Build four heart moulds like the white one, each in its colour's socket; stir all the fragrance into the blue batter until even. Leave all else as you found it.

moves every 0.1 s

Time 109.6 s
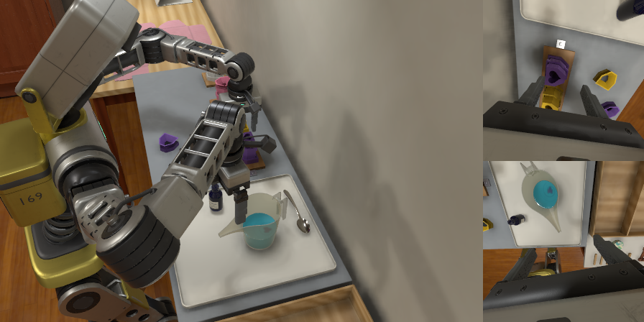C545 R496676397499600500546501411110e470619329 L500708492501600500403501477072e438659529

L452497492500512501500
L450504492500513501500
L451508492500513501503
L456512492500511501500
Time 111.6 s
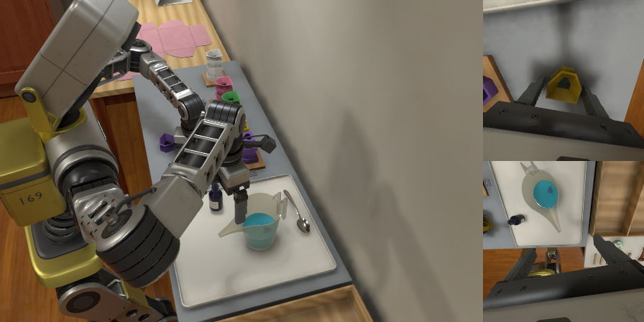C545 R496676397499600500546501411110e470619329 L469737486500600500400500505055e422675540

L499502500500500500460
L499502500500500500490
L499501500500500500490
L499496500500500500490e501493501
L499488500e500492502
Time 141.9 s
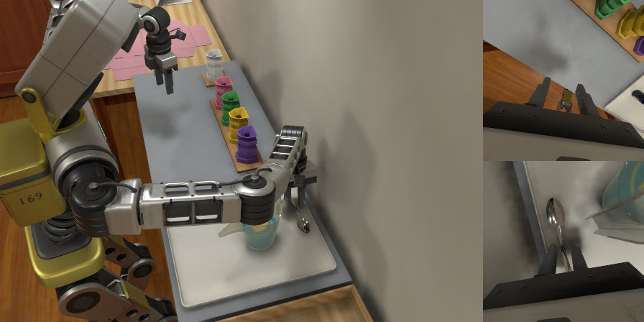C545 R540735441508597475404500470025e509666390 L444693524500600500561501421050e377641550

R500503500
R500501500
R500500500500500500475
R500500500
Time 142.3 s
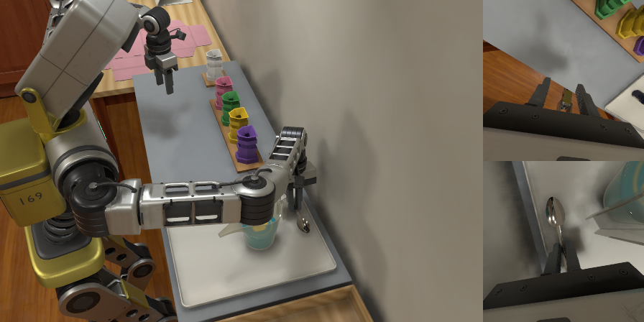C545 R540736441508597475404500470011e509666390 L444693524500600500561501421050e377641550

hold
hold
hold
R500496500
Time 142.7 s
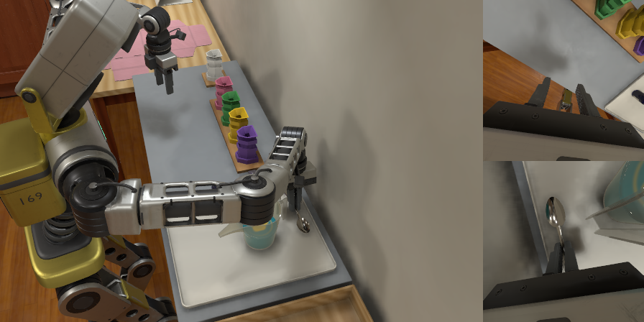C545 R540736441508597475405500470006e509666390 L444693524500600500561501421050e377641550

R499492500
R495490497
R492492495500501500500
R492499495
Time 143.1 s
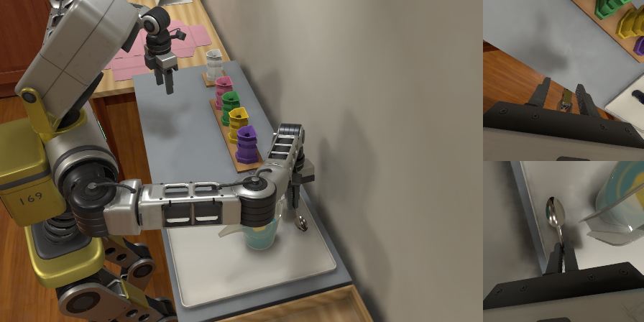C545 R538732440508597475404501471006e510664387 L444693524500600500561501421050e377641550

R494507497
R497510498
R499509499
hold
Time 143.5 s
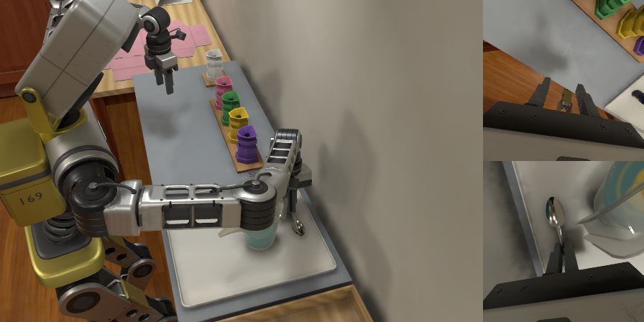C545 R537736439508597475404500471006e510666386 L444693524500600500561501421050e377641550

hold
R500501501500500500516
hold
hold
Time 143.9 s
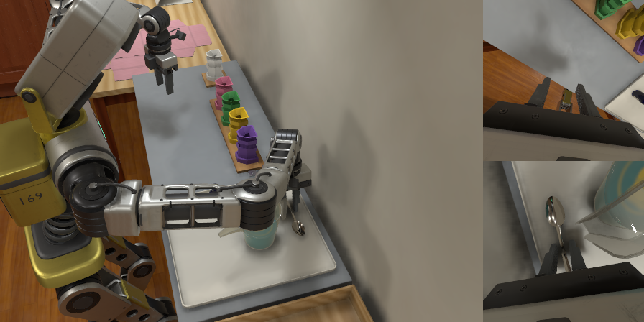C545 R537736439508597475404500471022e510666387 L444693524500600500561501421050e377641550

hold
hold
R500496500
R500490500
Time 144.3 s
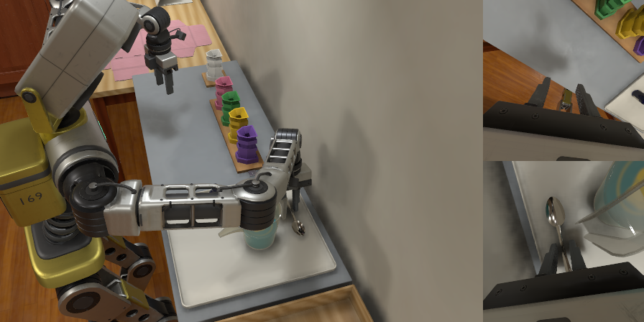C545 R537735439508597475404500471022e510666387 L444693524500600500561501421050e377641550

R499480502499500500500
R498472505496500499510
R496468514490500498500
R494469523485500496509
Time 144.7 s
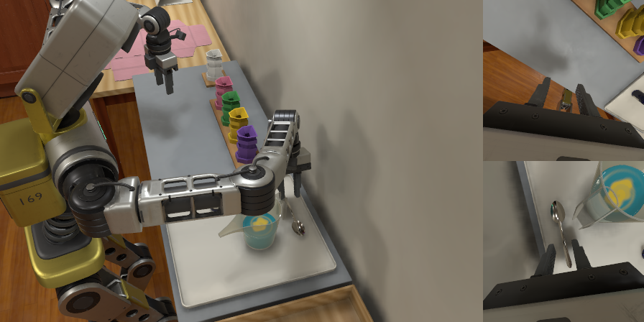C545 R536723443510593466404500471039e509661392 L444693523500600501561501421050e377641550

R493476527483500496500
R493485524485500496500e483493552
R495496514490500497500e486494533
R499505505e493498514
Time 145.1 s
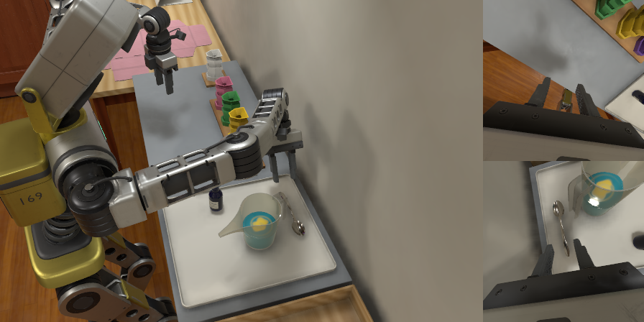C545 R533718452515585449404499471039e503657412 L444693524500600500561501421050e377641550

R501507500 Le500497499
hold
hold
hold
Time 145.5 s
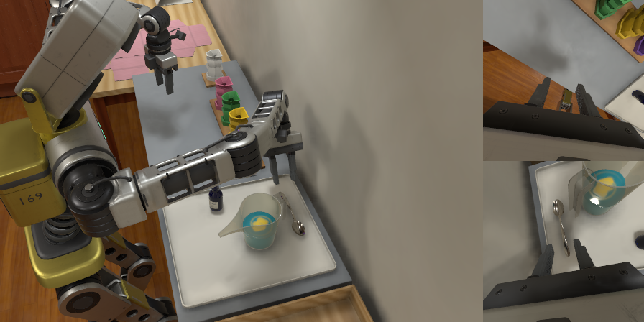C545 R533720452515585449404500471039e502657413 L444693524500600500561501421050e377640549

R500505499
R500510498
R500519498
R501527499
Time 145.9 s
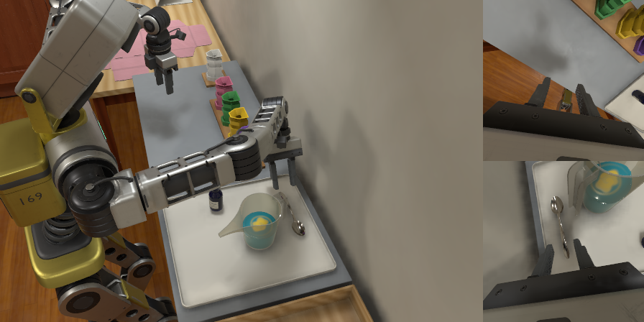C545 R533726451515585449404499471039e502660413 L444693524500600500561501421050e377640549

R501528499500500499500
R500524500
R500517500
R500511500501500500461
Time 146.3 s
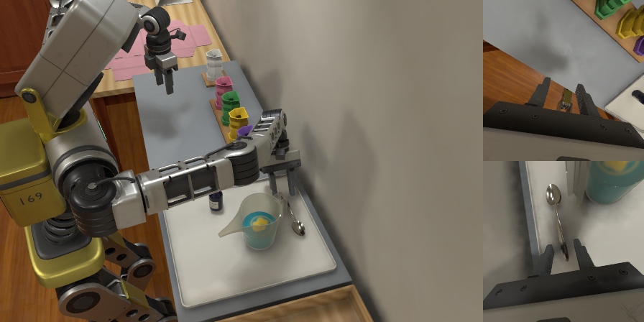C545 R533734451516585449404500471039e502665414 L444693524500600500561501421050e377640549

R500506500
R500502500500500500500
hold
R500499500
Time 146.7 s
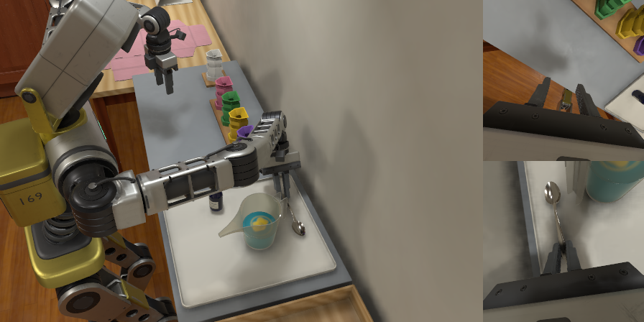C545 R533736451515585449404500471012e502666414 L444693524500600500561501421050e377640549

R500494500
R500486500
R500474500
R500464499
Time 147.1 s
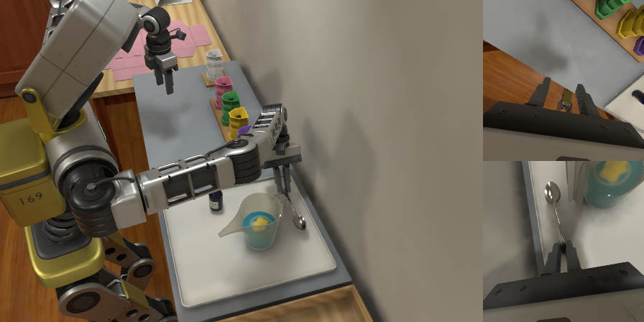C545 R533730451516585449404501471012e502663413 L444693524500600500561501421050e377640549

R499457499501500501500
R499455499502500501500
R499454497503500501500e501468486
R498454496505499502500e500463486
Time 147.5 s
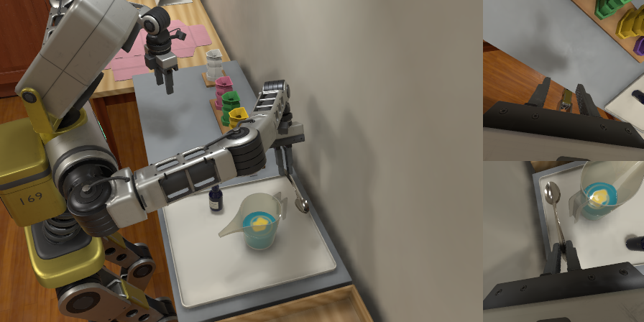C545 R533708450515587453404500471012e504651408 L444693524500600500561501421050e377640549

R497454494507499502500e499462480
R495455492509498503500e500468473
R494456490513498504500e502475464
R493458488517497506500e502481455
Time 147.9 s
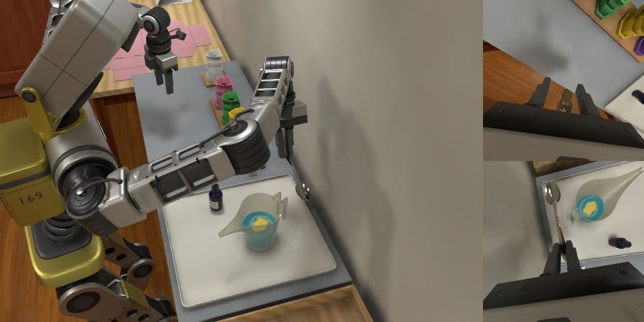C545 R531691447512593466405501468012e504636396 L444693524500600500561500421050e377640549

R489461483524496509500e502488440
R486466478530495511500
R484476474534494514500
R482485473536493516500
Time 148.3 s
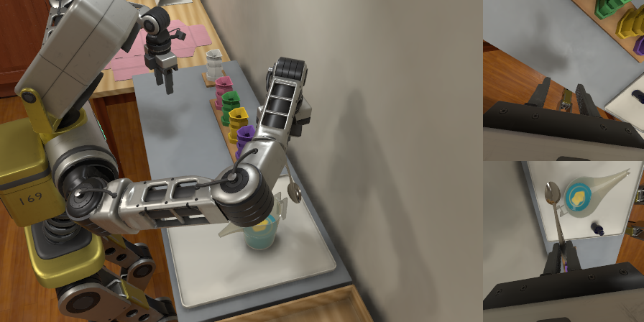C545 R524675437494599515408500460012e504636366 L444693524500600500561500421050e377640549

R482491472536493517500
R482492471535493517500
R483492473533493517500
R485492475530494516500
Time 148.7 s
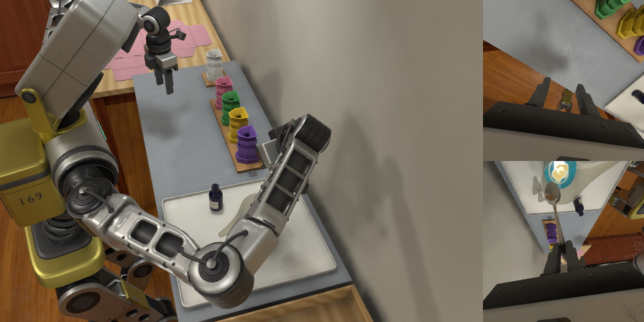C545 R517671424467574559413501451012e496651338 L444693524500600500561500421050e377640549

R489494482521496512500
R493496489513497508500
R496498495506498504500
hold
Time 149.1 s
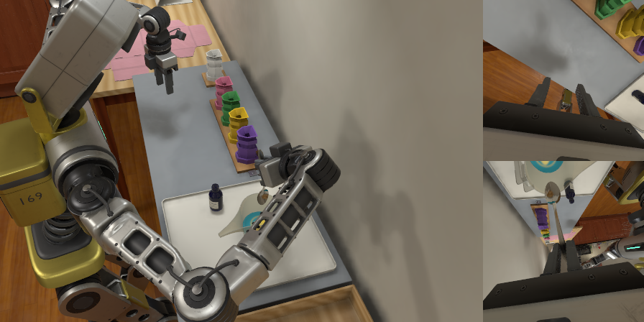C545 R514669420458559570414501448012e491657330 L444693524500600500561500421050e377640549

hold
hold
R501507501496500498500
R501515501494499496500
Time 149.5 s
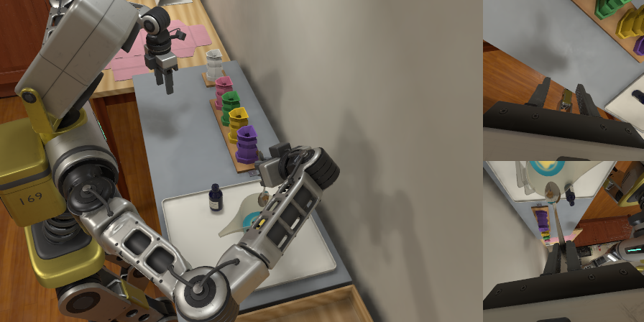C545 R514671420459561568415500448012e491656330 L444693524500600500561501421050e377640549

R500527501496499497500
R500536500
R500539499
R500536500
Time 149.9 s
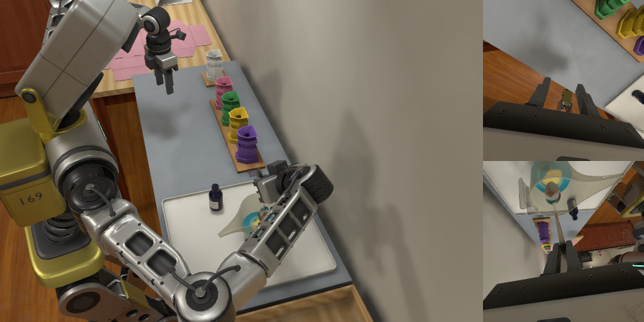C545 R514687420460564566415501447012e490659329 L444693524500600500561501421050e377640549

R500530500
R500525500
R500523500
R500522500
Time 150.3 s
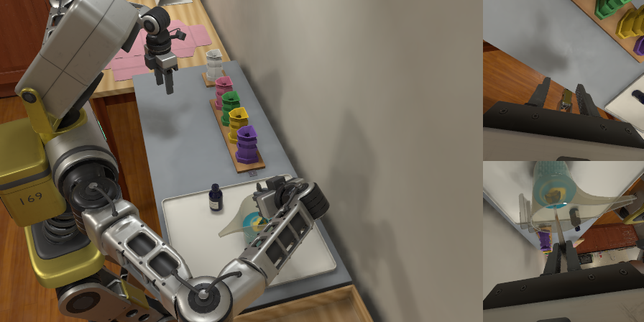C545 R514698420460564566415501447012e490662329 L444693524500600500561501421050e377640549

R500519500
R500515501
R500509506e505497504
R498503511e506497507
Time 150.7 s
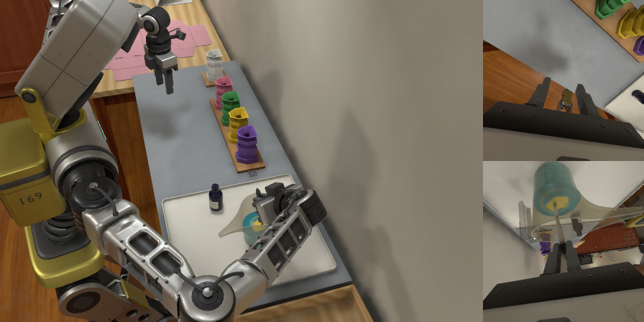C545 R514703422460564566415501447012e491663330 L444693524500600501561501421050e377640549

R491501507
R485500499
R489500487
R498500481
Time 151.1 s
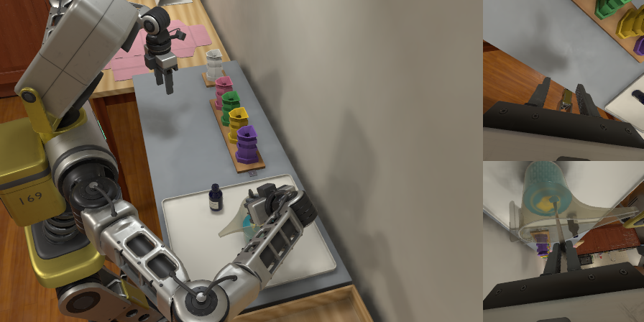C545 R510703420460564566415501448011e488663327 L444693524500600500561501421050e377640549

R509500482
R517500488
R520500498
R519501508499500500500
